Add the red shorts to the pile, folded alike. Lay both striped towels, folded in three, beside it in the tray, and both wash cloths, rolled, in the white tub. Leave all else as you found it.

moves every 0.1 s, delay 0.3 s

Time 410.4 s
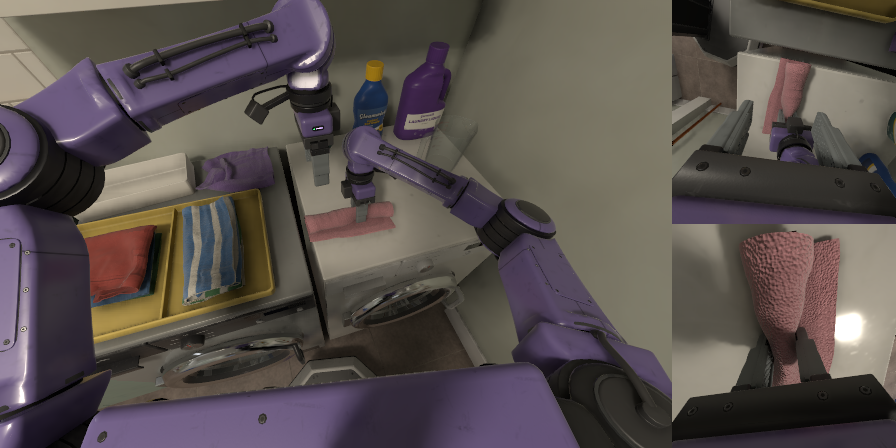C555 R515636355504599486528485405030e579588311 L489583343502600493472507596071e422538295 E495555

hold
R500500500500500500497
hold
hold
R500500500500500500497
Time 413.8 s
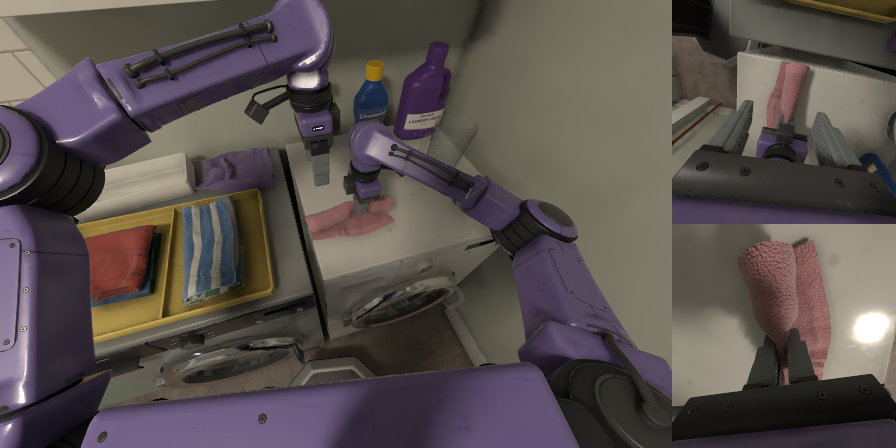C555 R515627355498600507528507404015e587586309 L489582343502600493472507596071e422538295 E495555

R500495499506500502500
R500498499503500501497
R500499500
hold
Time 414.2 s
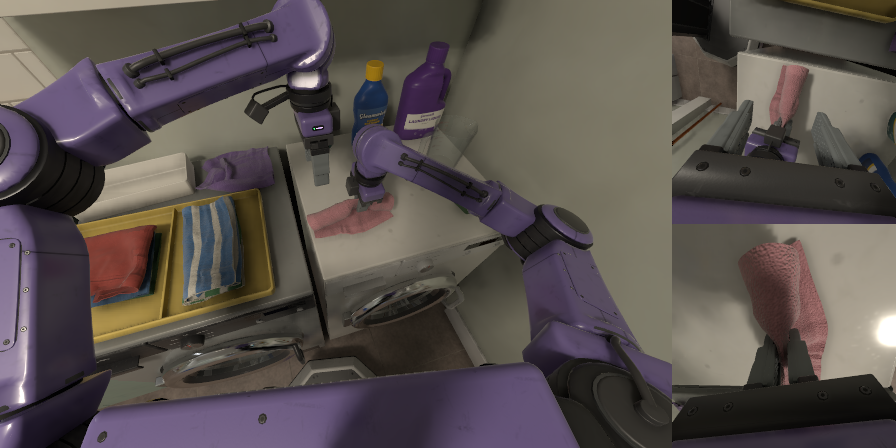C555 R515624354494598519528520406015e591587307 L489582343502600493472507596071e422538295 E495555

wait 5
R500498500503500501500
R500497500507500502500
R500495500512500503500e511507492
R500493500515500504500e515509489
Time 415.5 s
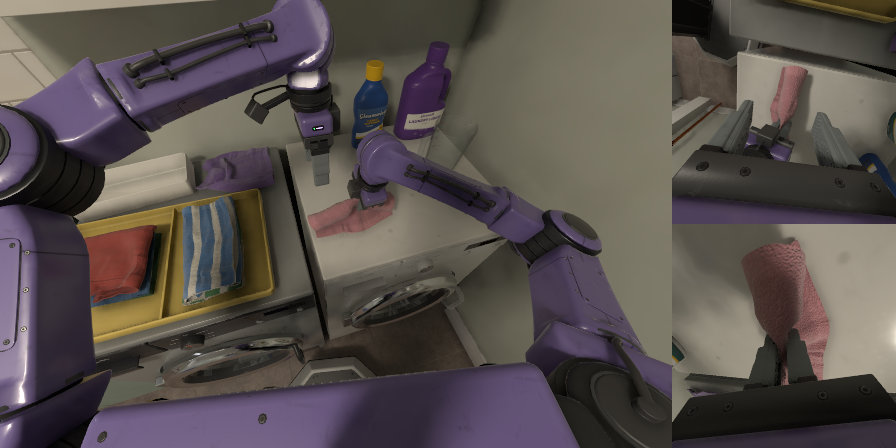C555 R515622354491594532527533410014e596589303 L489583343502600493472507596071e422538295 E495555

R499493502518500505500
R499493502518500506500
R500492502519500506500
R500493501518500505500e513509486
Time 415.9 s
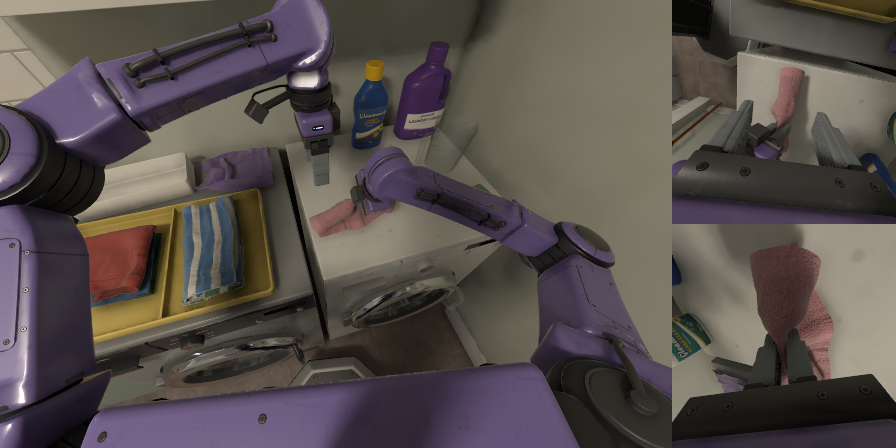C555 R515619355485584553524555420014e601592299 L489582343502600493472507596071e422538295 E495555

R499492501518500505500e511510486
R499493502518500505500
R499493502519500506500
R499494502518500505500
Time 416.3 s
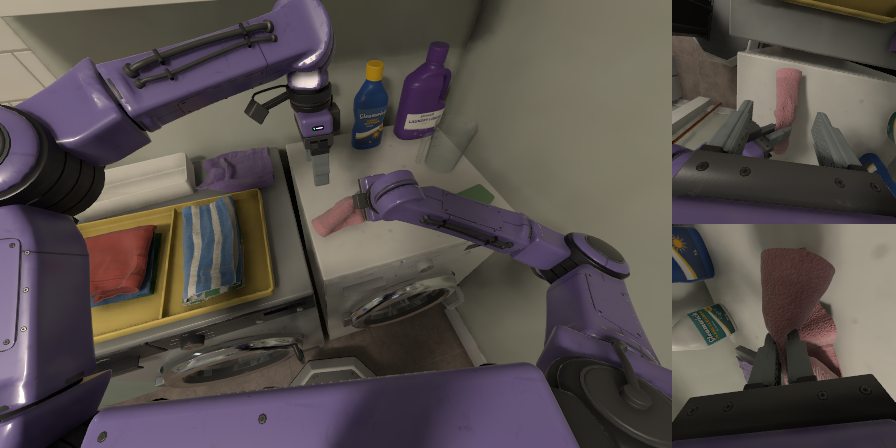C555 R515617355480572567520570431013e605594295 L489582343502600493472507596071e422538295 E495555

R499494501516500505500
R499495501513499503500
R500497501508500502500
hold
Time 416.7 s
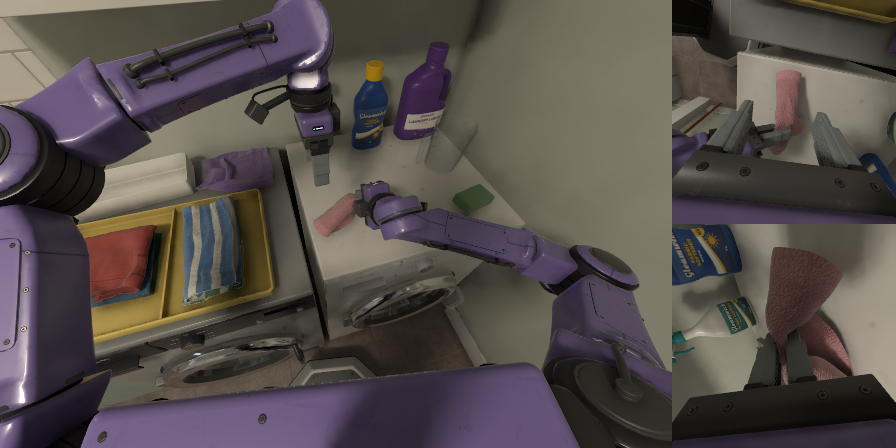C555 R515615356477555580515583447013e608597291 L489583343502600493472507596071e422538295 E495555

R500499500
hold
hold
hold
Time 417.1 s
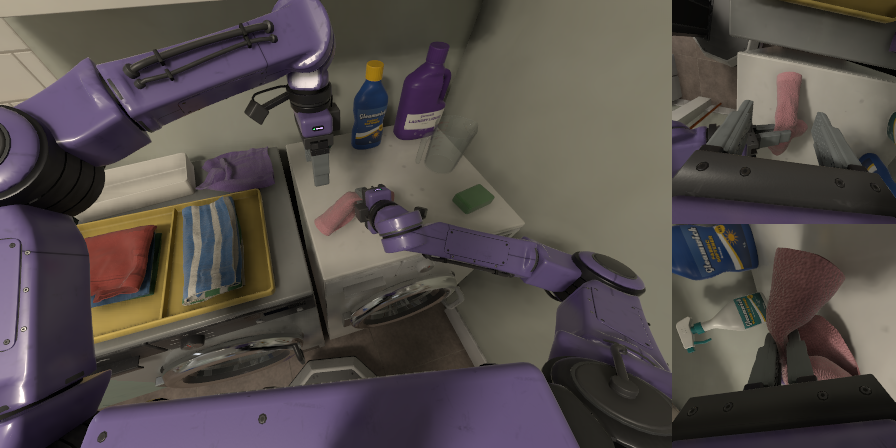C555 R515614356475547584514588455013e609597289 L489583343502600493472507596071e422538295 E495555

hold
hold
hold
hold
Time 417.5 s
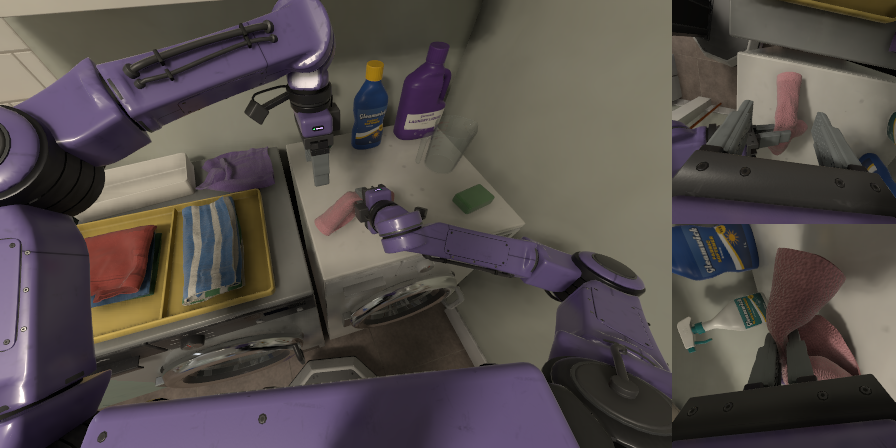C555 R515614356475547585514588455013e609597289 L489583343502600493472507596071e422538295 E495555

Re503485505
Re506472509
Re505462512
Re505461511
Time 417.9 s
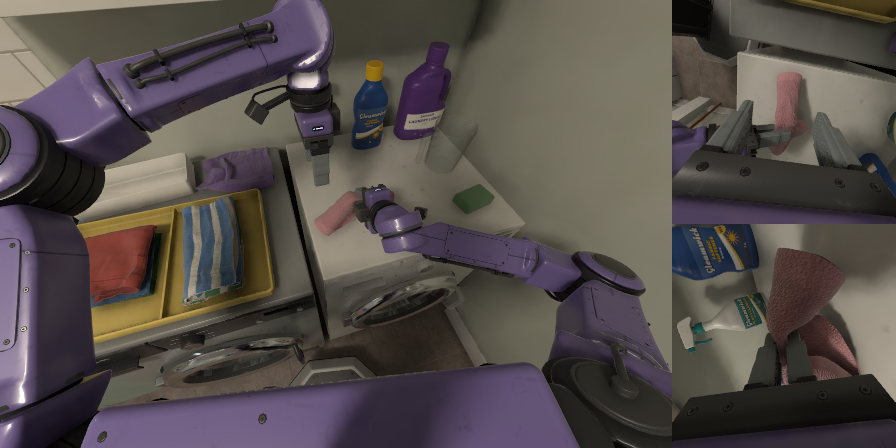C555 R514614356475547585514588455013e609596290 L489583343502600493472507596071e422538295 E495555

Re501461511
Re500460510
Re499460509
Re496459509
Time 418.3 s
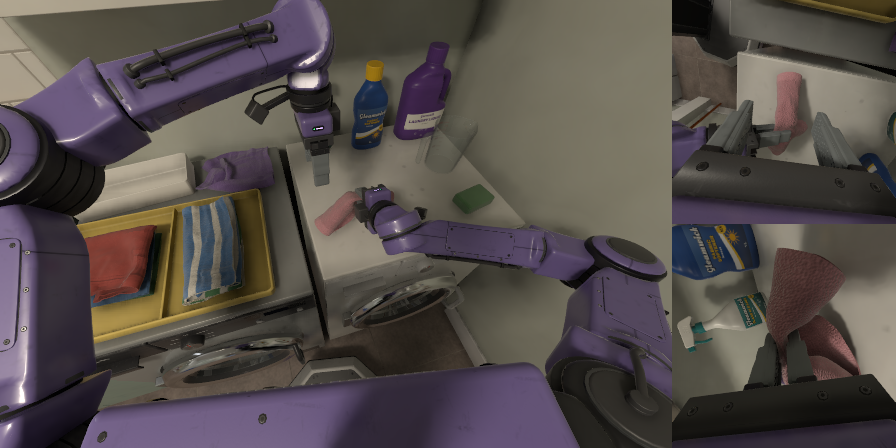C555 R514614356475547585513588455013e610584294 L489583343502600493472507596071e422538295 E495555

Re495460507
Re492457507
Re490456506
R500500500500500500500e487454505
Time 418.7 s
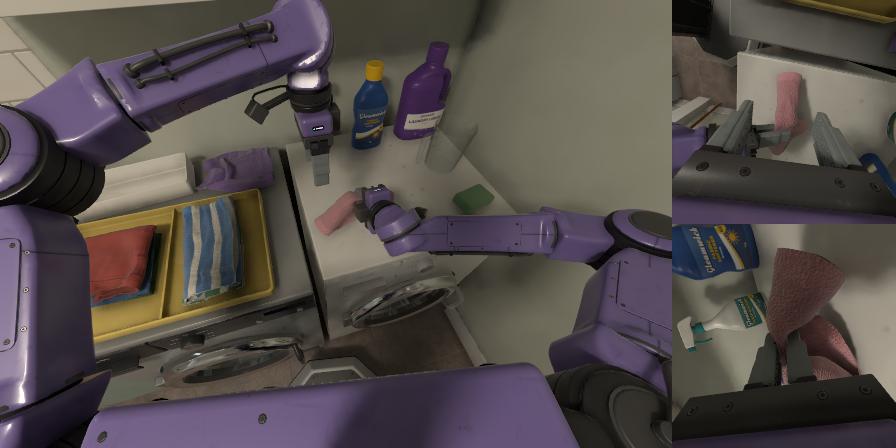C555 R515614356475547585513588455013e609570297 L489582343502600493472507596071e423538295 E495555

Re483452504
Re479451503
Re475448501
Re470450500
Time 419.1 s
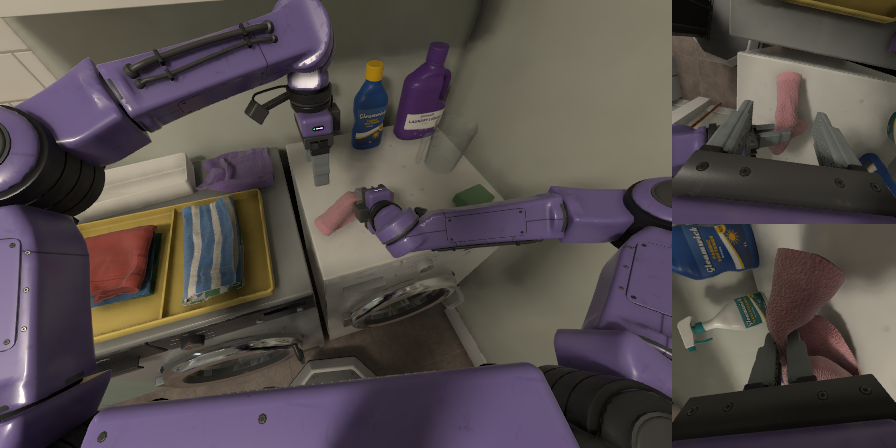C555 R514614356475547585513588455013e605556298 L489583343502600493472507596071e422538295 E495555

Re465449497
Re460449495
Re456451492
Re452453489
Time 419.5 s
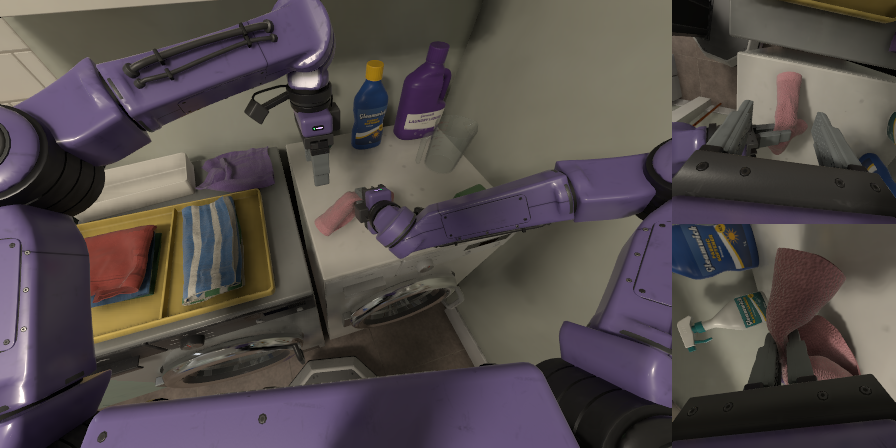C555 R514614356474547584513588455013e596540299 L489582343502600493472507596071e422538295 E495555

Re448457487
Re444461484
R501499500e442465482
Re441471479
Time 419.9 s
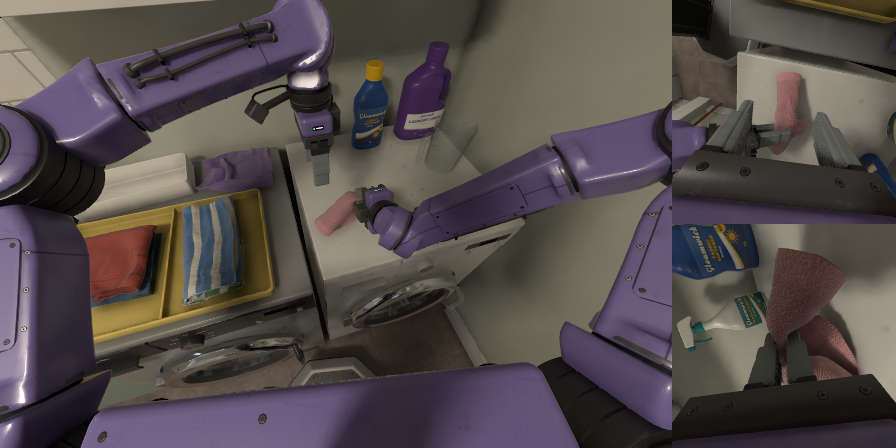C555 R514614356474547584513588455013e581524296 L489582343502600493472507596071e423538295 E495555

R501498500502500500500e452481484
R500496500505500501500e471493493
R500493501510501503500e490503504
R500490502514501504500e500510511
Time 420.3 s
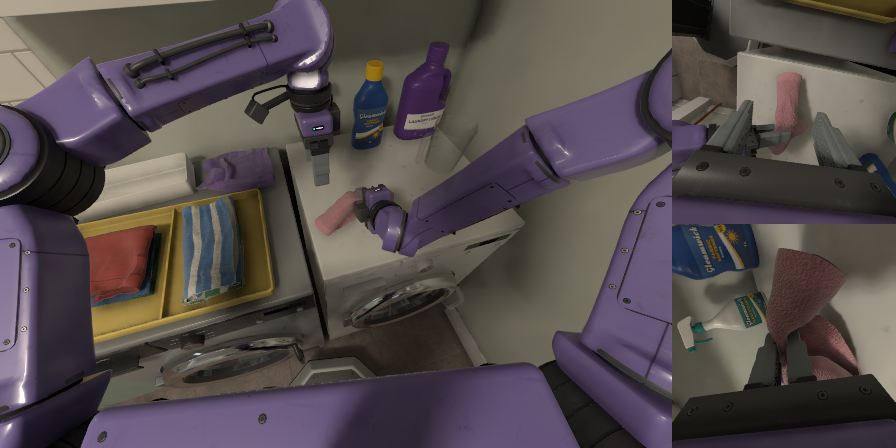C555 R515614356474547585513588455013e562514290 L489583343502600493472507596071e423538295 E495555

R500489502516500505500e503514516
R499488502518500505500
R499488501518500505500
R499488500519500505500
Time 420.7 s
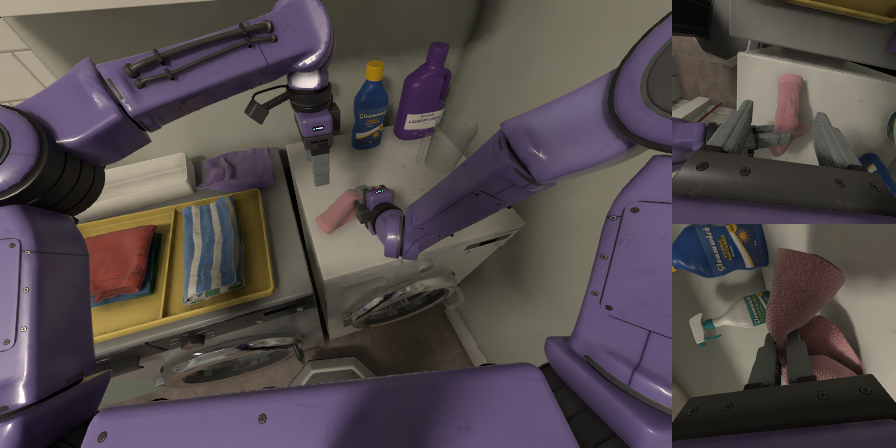C555 R515611357474537589511593465013e560515291 L489582343502600493472507596071e422538295 E495555

R500488501519500505500
R500489501519500506500
R500489501518500506500
R500489501518500506500
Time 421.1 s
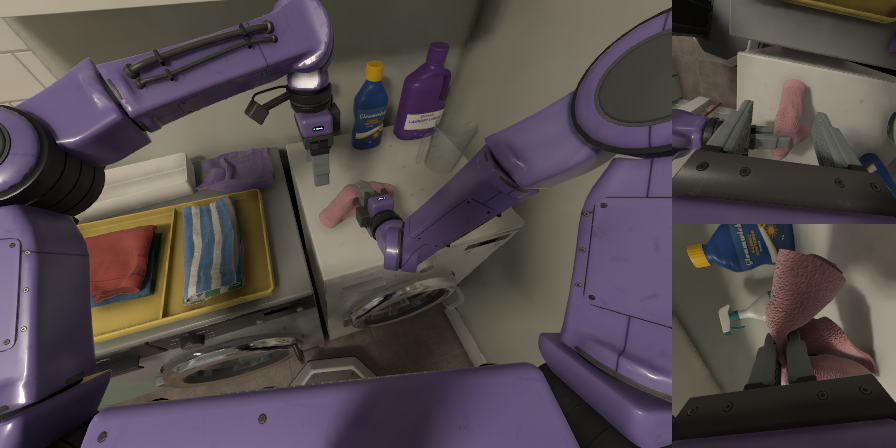C555 R514607357472514595504599487013e561522298 L489583343502600493472507596071e423538295 E495555

R500489501519500505500e507529518
R500489501519500505500e501527516
R499490501519500505500e501529516
R499490501519499505500e505530515
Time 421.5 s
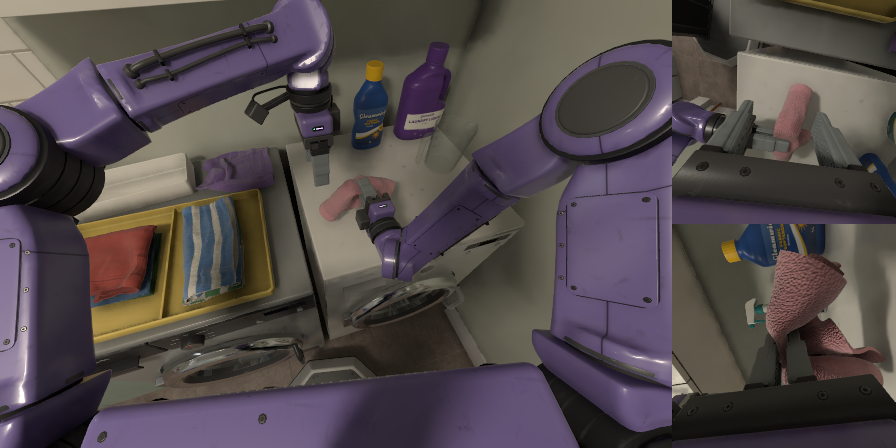C555 R514604358472492596498600507013e564531305 L489583343502600493472507596071e422538295 E495555

R499492500517500505500
R500493500514500504500
R501496500510500503497
R500497500
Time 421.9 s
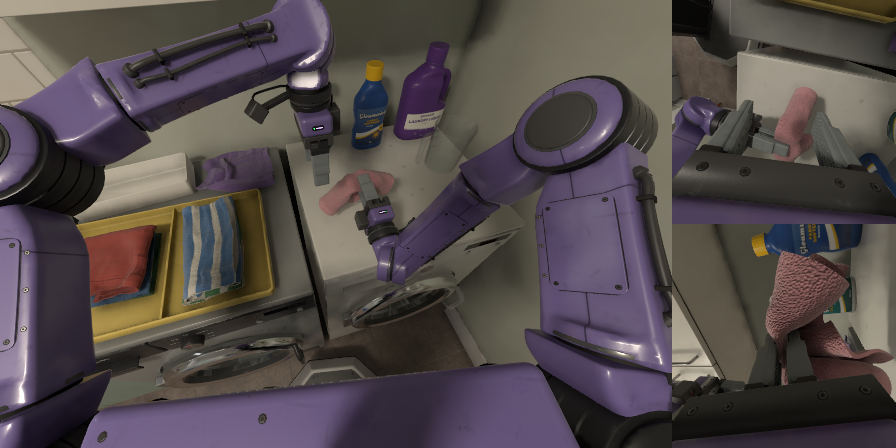C555 R514600358473471592492596528013e565540310 L489583343502600493472507596071e423538295 E495555

hold
hold
hold
hold
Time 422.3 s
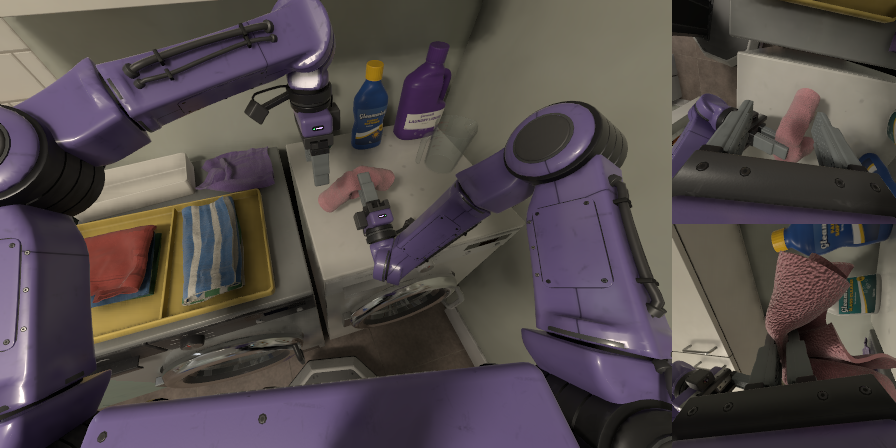C555 R514599358474463589489593536013e567545311 L489583343502600493472507596071e422538295 E495555

hold
hold
hold
hold
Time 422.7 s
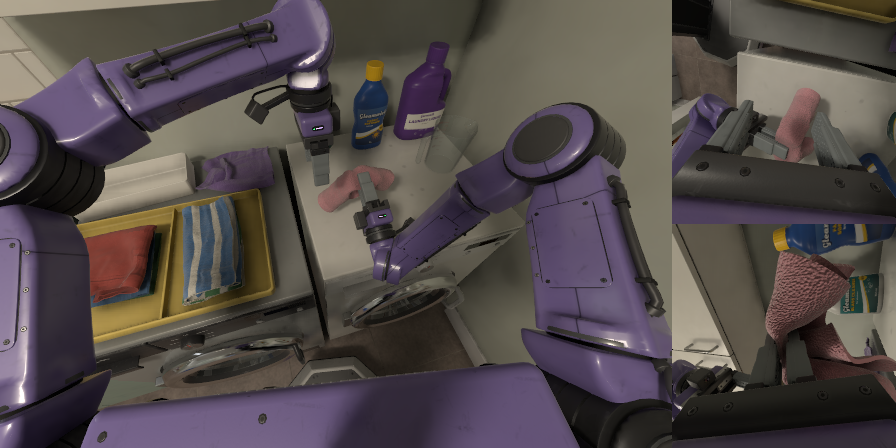C555 R514599358474463589489593536013e567545311 L489583343502600493472507596071e422538295 E495555

hold
L499502504499501497500
L499505509499503493500
L498509515498506488500
L497512519497509485504
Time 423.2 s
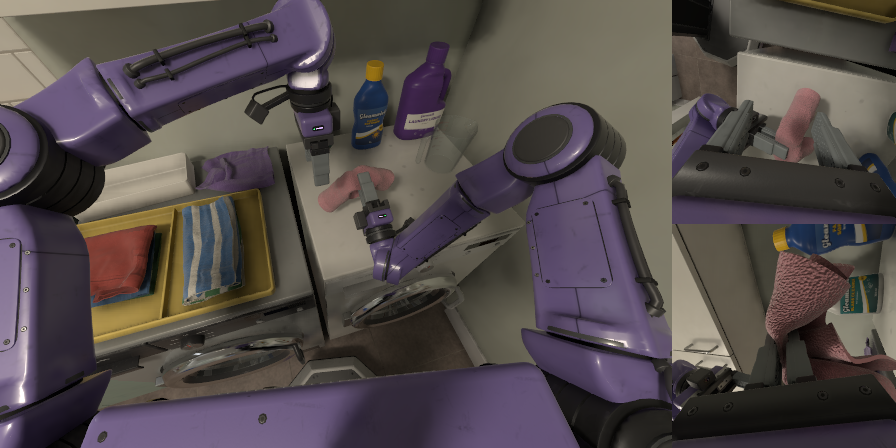C555 R514599358474463589489593536013e567545311 L489583343502600493472507596071e422538296 E495555

L497514520497510483500
L499514520497510482500
L500514518497510481500e491532507
L501513516497510481503e494532507
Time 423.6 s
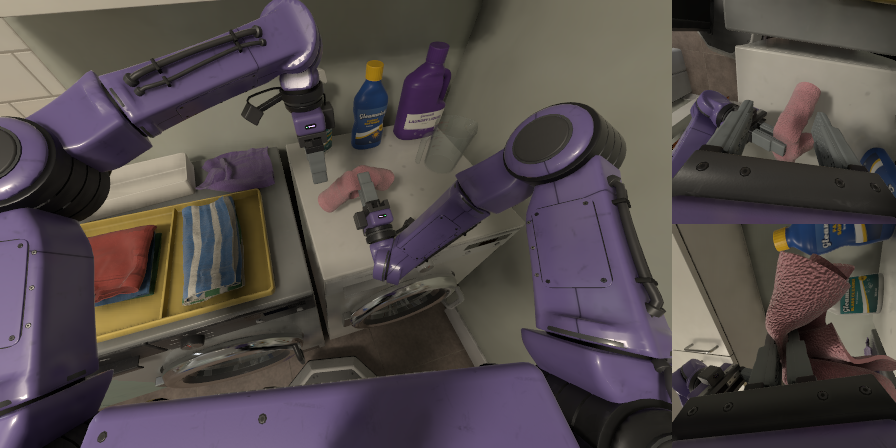C555 R514599358474463589490593536013e567545311 L488586349517598489482514597075e419545298 E495555

L502513514497510481500
L503513513497510482500
L504513511497510482500
L505512510497510482504
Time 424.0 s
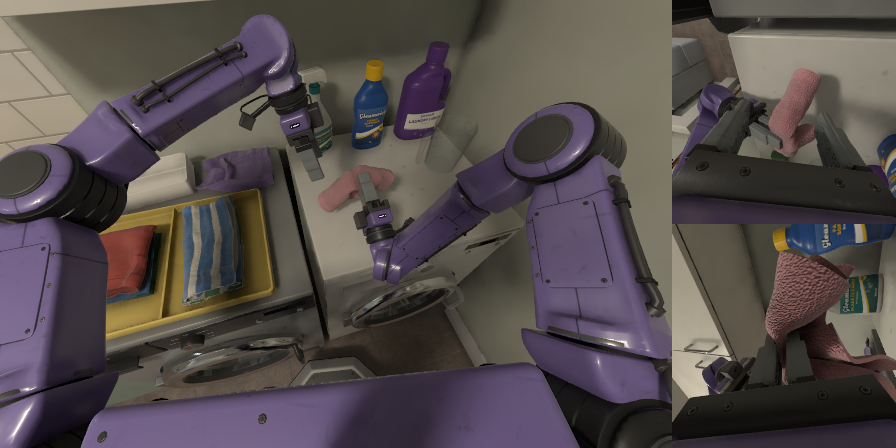C555 R514599358474463589490593536013e567545311 L489590355536592483497520598078e417555300 E495555

L505511508496510481500
L506511506496510482500
L506511505496510482500
L507512504497510482500
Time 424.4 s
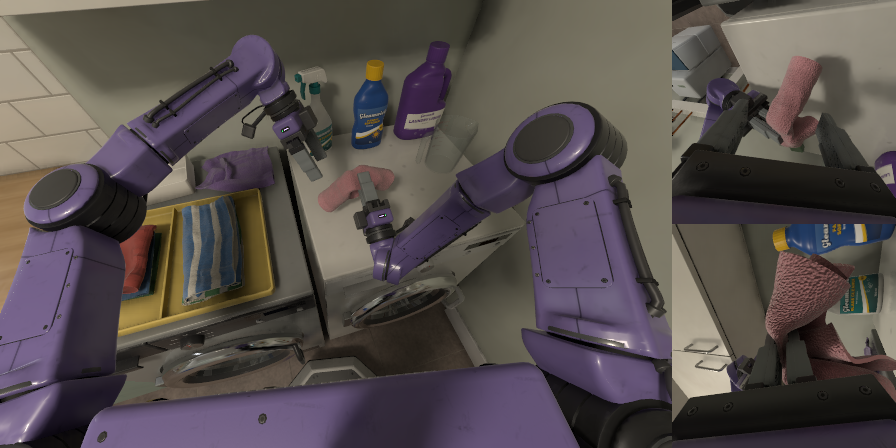C555 R514599358474463589490593536013e567545311 L490594358549583475511522597082e419563302 E495555

L507512502498508484500
L508512501498506488503
L508512500499504493500
L509513499
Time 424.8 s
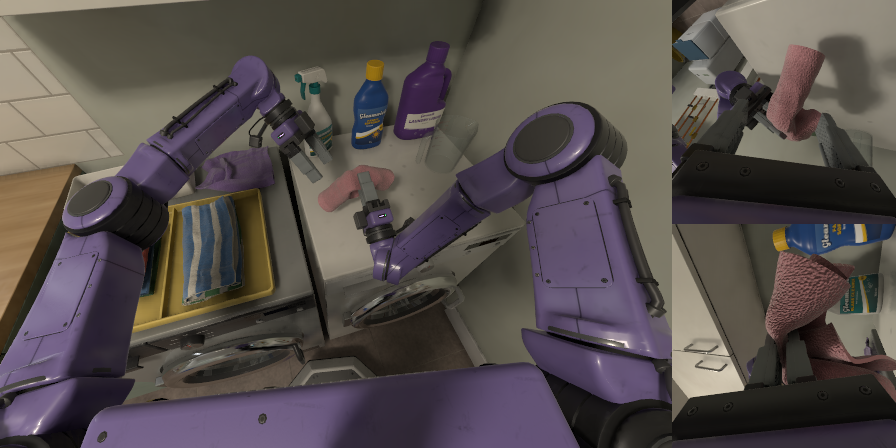C555 R514599358474463589489593536013e567545311 L492598360563569464529522593082e423569303 E495555

L510513498
L511514496
L512514494
L513514493e500512499
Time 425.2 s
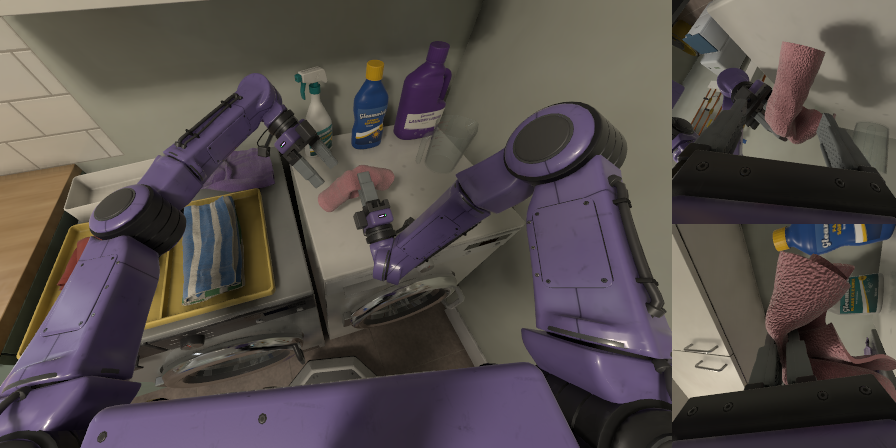C555 R514599358474463589489593536013e567545311 L495602360566564462533521592085e426573303 E495555

L514513491e498511499
L516513489e498512499
L517513487e495509498
L517513486e496508499
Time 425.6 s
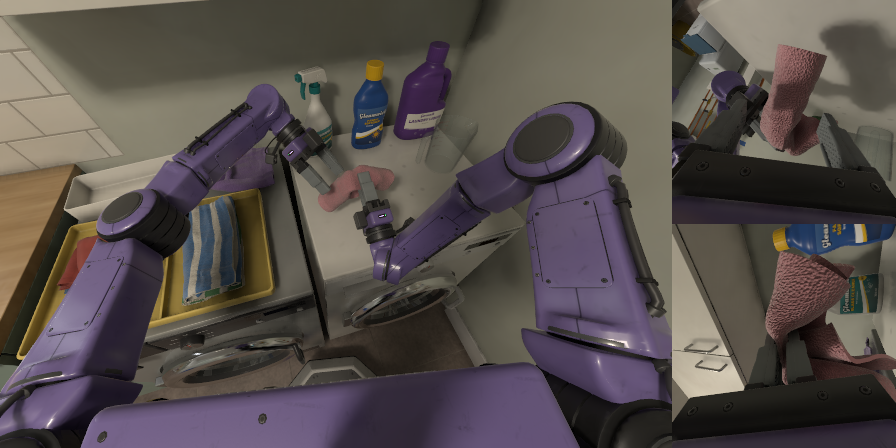C555 R514599358474463589489593536013e567545311 L499607357566564461533521592085e426576303 E495555

L515511487e497509499
L512509490e498507499
L508505493
hold
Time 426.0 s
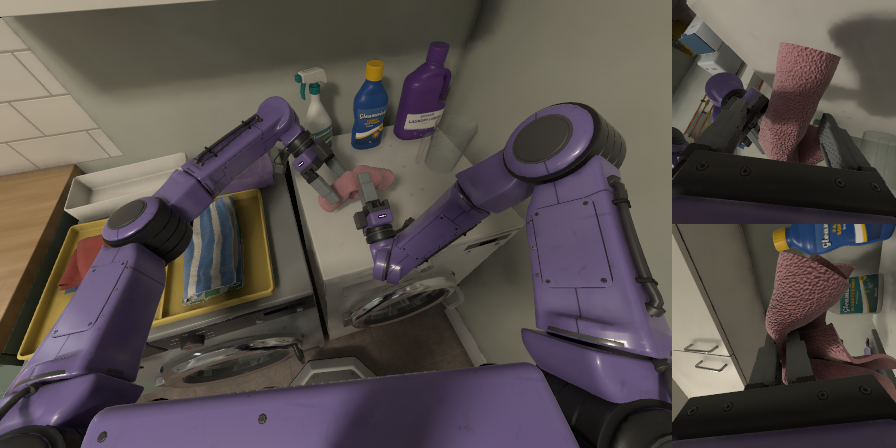C555 R514599358474463589489593536013e567545311 L505612353566565462533521592085e425579303 E495555

hold
hold
hold
L501500501500500500497
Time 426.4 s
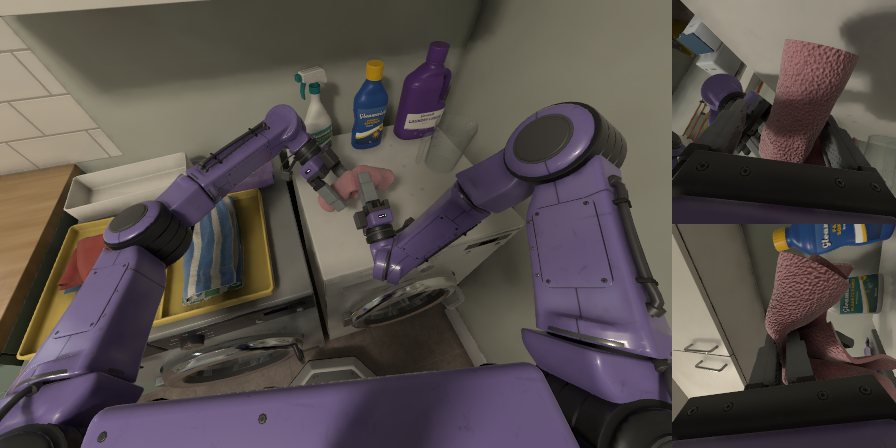C555 R514599358474463589489593536013e567545311 L507613351566565462533521592085e424580303 E495555

L502501502
L503502502
L503502502500500500497
L502502502
L502502502500500500497
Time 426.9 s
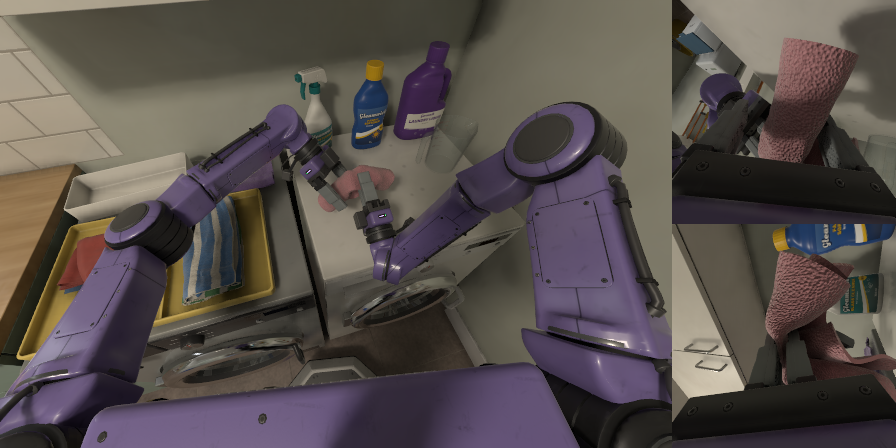C555 R514599358474463589489593536013e567545311 L507613352566565462533521592082e425580303 E495555

hold
L501500501500500500497
hold
L500500500500500500497
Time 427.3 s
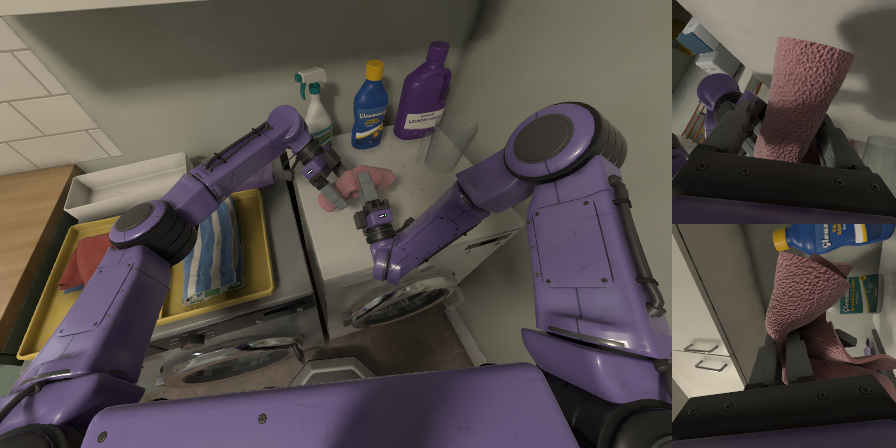C555 R514599358474463589489593536013e567545311 L508614353566565462533521592076e427580303 E495555

hold
L500500500500500500497
hold
L500499500500500500497
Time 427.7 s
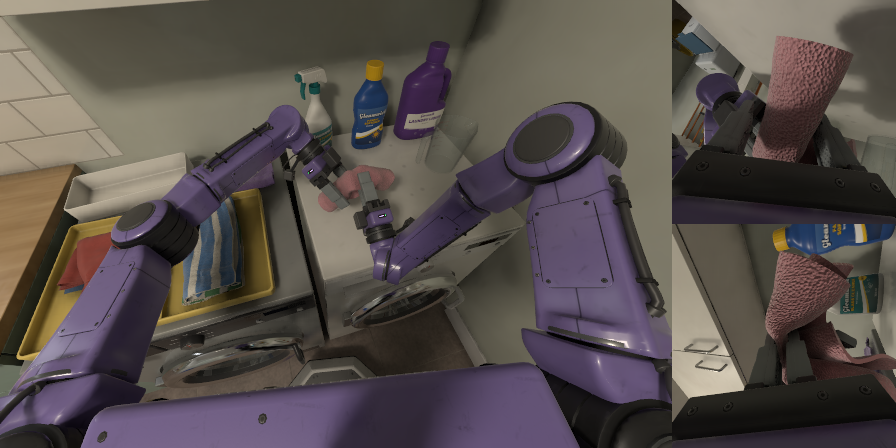C555 R514599358474463589489593536013e567545311 L508614353566565462533521592070e427580303 E495555

hold
L500500499500500500497
hold
L500500500500500500497
